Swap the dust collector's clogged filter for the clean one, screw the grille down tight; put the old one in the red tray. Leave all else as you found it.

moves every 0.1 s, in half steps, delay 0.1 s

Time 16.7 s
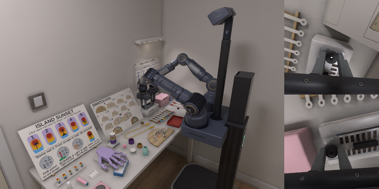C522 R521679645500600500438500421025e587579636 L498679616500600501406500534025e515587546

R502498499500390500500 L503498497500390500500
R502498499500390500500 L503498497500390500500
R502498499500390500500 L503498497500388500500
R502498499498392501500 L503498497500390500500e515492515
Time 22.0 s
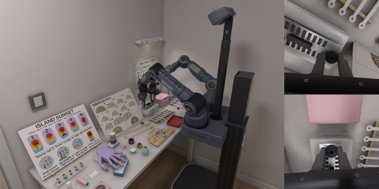C522 R520678645500600500590500455024e591585645 L498679616500600500485500401026e524580552

R502498499500436500500 L503498497500434500500
R502498499500476500500 L503498497500476500500
hold
hold
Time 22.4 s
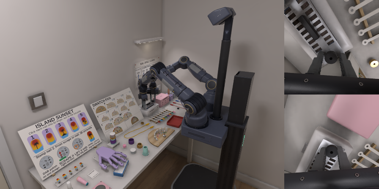C522 R520678645500600500600500494024e592587647 L499679615500600500525500403036e527579554

L500498500500500500500
hold
hold
R501500497500508500500 L501500497500508500500
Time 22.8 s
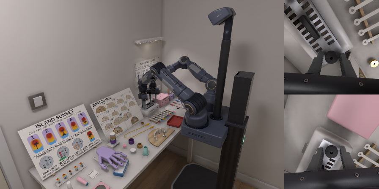C522 R521678645500600500600500494036e592587647 L498678616500600500525500403036e527579554

R501500497500548500500e495502498 L501500497500546500500
R501498497500588500500 L501498497500586500500
R501498497500604500500 L501498497500604500500
R501498497500610500500 L501498497500610500500
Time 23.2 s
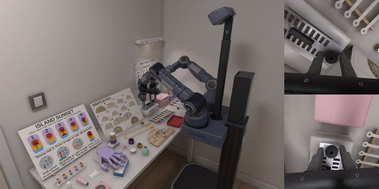C522 R520678645500600500587500450036e592587646 L498678616500600500480500402036e525579553

R501498497500610500500 L502500499500610500500
R502498499500610500500 L502500499500610500500e476522485
R502498499500608500500 L502498499500608500500
R502498499500612500500 L501498497500612500500
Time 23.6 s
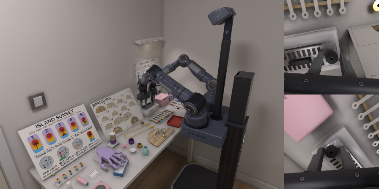C522 R521679645500600500522500402036e590582642 L498679616500600500414500448036e520582550

R501498497500610500500e488490483 L501498497500612500500
R501498497500610500500 L503500497500610500500
R502500499500612500500 L502500499500610500500
R502498499500612500500 L502498499500612500500
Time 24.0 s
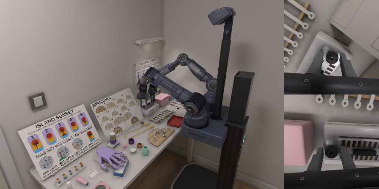C522 R520679645500600500442500418036e588579638 L499679615500600500404500529036e516586547

R501498497500610500500 L502498499500610500500e483524490
R502498499500602500500 L501498497500602500500
R502498499500566500500 L501498497500566500500
L502498499
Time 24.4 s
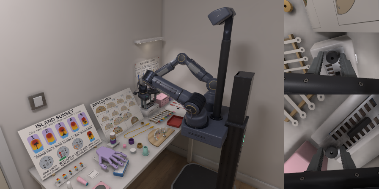C522 R520679645500600500402500482036e585576632 L498678615500600500452500588036e512590544

hold
R502500499500500500464 L502498499501500502464
hold
hold
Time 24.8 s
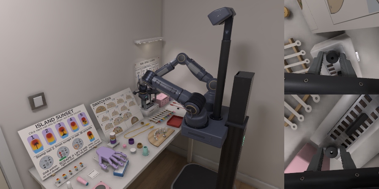C522 R520679645500600500401500486036e585576631 L499678615500600500456500590034e512590544

hold
hold
hold
hold
hold
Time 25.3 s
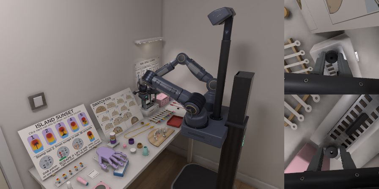C522 R520679645500600500401500486030e585576631 L498678616499600500456499590025e512590544

hold
hold
R501498497500492500500 L503498497499492498500
R501498497500452500500 L503498497499452498500
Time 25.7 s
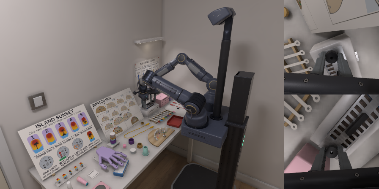C522 R520679645500600500401500485025e585576631 L498678616499600500455499589025e512590544

R501498497500412500500 L503498497500412500500
R501498497500394500500e511518530 L503498497500394500500
R501498497500390500500 L503498497500390500500
R503498497500392500500 L503498497500390500500e512492512
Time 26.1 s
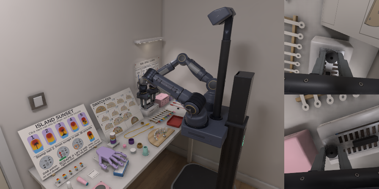C522 R520679645500600500430500429025e586578635 L498678616500600500411499545025e515587546

R503498497500388500500 L503498497500386500500
R503498497500388500500 L503498497500388500500
R501498497500390500500 L503498497500388500500
R501498497500390500500 L503498497500388500500
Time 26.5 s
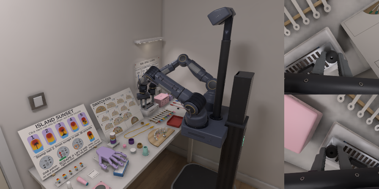C522 R520679645500600500506500400025e589581640 L498678616500600500407500464025e518584548

R501498497498388501500 L503498497500388500500
R501498497498390501500e511524524 L503498497500390500500
R501498497500392500500 L503498497500388500500
R501496497500392500500 L501498497500390500500
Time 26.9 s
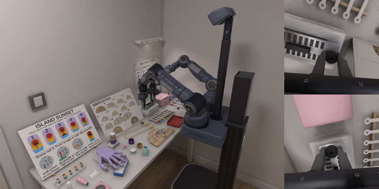C522 R520679645500600500578500438025e591585645 L498678616500600500465500406024e523580551

R501496497500396500511 L501498497500396500512e515496515
R501496497500436500500 L501498497500436500500
R501498497500478500500 L501498497500478500500
hold
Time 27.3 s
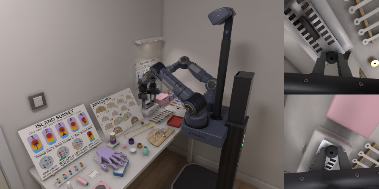C522 R520679645500600500600500493025e592588647 L498678616500600500525500403024e526579554

hold
R502498499
hold
hold
R502498499500546500500 L501498497500546500500
